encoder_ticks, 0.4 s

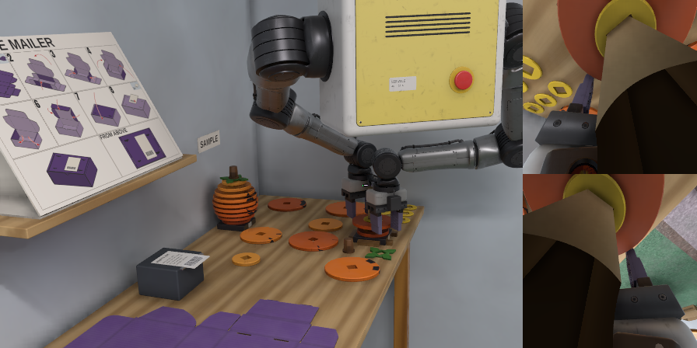R joints 36 31 -80 107 42 -85 64, 350 -98 57, -2 0 -100, 18 -98 0, 48. L joints 68 -3 -114 64 77 -60 -95, 487 -73 59, 1 0 -100, -18 98 0, 48. Torso joints 471. Base. Camera -1084 464 592, 96 -15 -24, -17 -98 -5
2463,2403,1141,3270,2528,1075,2771,48,2822,2019,750,2778,2929,1361,969,48,471,0,0,2048

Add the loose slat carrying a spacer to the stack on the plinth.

2451,2402,1136,3257,2505,1094,2771,56,2803,2009,753,2740,2936,1367,939,55,471,0,0,2048
